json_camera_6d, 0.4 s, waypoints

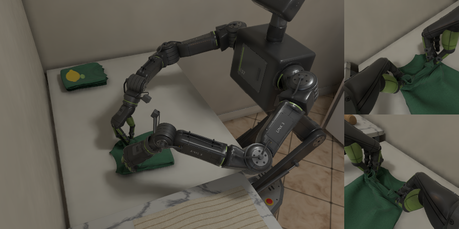R -176 97 1177, 19 86 47, -82 40 -41, 1, tips 17 33 124, 22 50 125, 2 47 125, -12 47 121, -28 49 109. L -132 168 1094, -2 52 85, 99 -11 9, 0, tips 11 -45 123, 22 -52 126, 5 -61 124, -12 -51 121, -27 -53 110. Base. Camera 899, 2 -75 -66
{"right": {"position": [-0.176, 0.097, 1.177], "rotation": [0.546, 0.303, -0.781, -0.817, 0.401, -0.415], "gripper": 0.001, "thumb": [0.017, 0.033, 0.124], "index": [0.022, 0.050, 0.125], "middle": [0.002, 0.047, 0.125], "ring": [-0.012, 0.047, 0.121], "little": [-0.028, 0.049, 0.109]}, "left": {"position": [-0.132, 0.168, 1.094], "rotation": [-0.146, -0.844, 0.516, 0.989, -0.113, 0.094], "gripper": 0.000, "thumb": [0.011, -0.045, 0.123], "index": [0.022, -0.052, 0.126], "middle": [0.005, -0.061, 0.124], "ring": [-0.012, -0.051, 0.121], "little": [-0.027, -0.053, 0.110]}, "base": [0.000, 0.000, 0.000]}

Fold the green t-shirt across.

{"right": {"position": [-0.186, 0.106, 1.179], "rotation": [0.546, 0.303, -0.781, -0.812, 0.422, -0.404], "gripper": 0.000, "thumb": [0.020, 0.069, 0.107], "index": [0.018, 0.028, 0.115], "middle": [0.005, 0.037, 0.120], "ring": [-0.013, 0.048, 0.122], "little": [-0.028, 0.049, 0.108]}, "left": {"position": [-0.142, 0.177, 1.096], "rotation": [-0.144, -0.849, 0.508, 0.990, -0.124, 0.072], "gripper": 0.000, "thumb": [0.020, -0.076, 0.105], "index": [0.018, -0.029, 0.115], "middle": [0.005, -0.054, 0.121], "ring": [-0.012, -0.051, 0.121], "little": [-0.027, -0.052, 0.110]}, "base": [0.000, 0.000, 0.000]}
